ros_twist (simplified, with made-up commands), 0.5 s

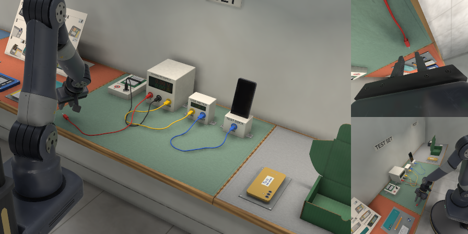R 430 158 63, 29 51 -81, -87 49 -1, 31. Base. Camera -783 -755 910, 80 31 -51, 39 -92 7

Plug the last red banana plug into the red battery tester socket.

twist: {linear: {x: -0.002, y: 0.000, z: -0.078}, angular: {x: 0.00, y: 0.00, z: 0.02}}
gripper: {position: 0.031}
cmd_vel: {linear: {x: 0.000, y: 0.000}, angular: {z: 0.000}}
